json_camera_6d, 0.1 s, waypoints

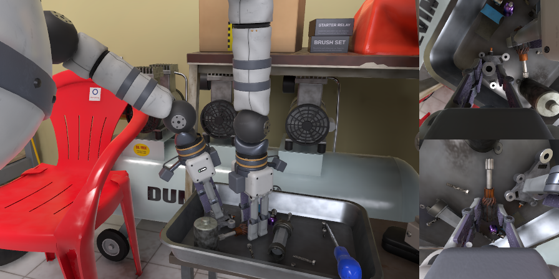R 92 186 702, 5 93 37, -48 -31 82, 30. L 11 155 741, 31 87 37, 29 29 -91, 29. Camera 411, 0 -96 -30
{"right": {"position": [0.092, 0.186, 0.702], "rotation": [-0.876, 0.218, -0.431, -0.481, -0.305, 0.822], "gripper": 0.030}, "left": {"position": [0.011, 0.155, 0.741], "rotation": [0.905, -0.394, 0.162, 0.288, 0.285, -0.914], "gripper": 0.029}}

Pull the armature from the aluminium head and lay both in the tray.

{"right": {"position": [0.092, 0.188, 0.703], "rotation": [-0.876, 0.219, -0.430, -0.480, -0.306, 0.822], "gripper": 0.021}, "left": {"position": [0.010, 0.158, 0.741], "rotation": [0.903, -0.397, 0.163, 0.288, 0.280, -0.916], "gripper": 0.000}}
